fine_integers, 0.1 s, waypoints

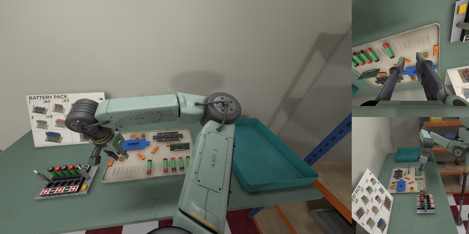R 583 177 140, 23 -6 -97, 28 96 1, 27. Base. Camera 243 -10 560, 81 -10 -58, -12 -99 0
58304,17749,14000,4146,28726,-409,2740,0,0,0

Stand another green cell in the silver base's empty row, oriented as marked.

58208,12018,13500,1964,28506,-259,2740,-65,20,3
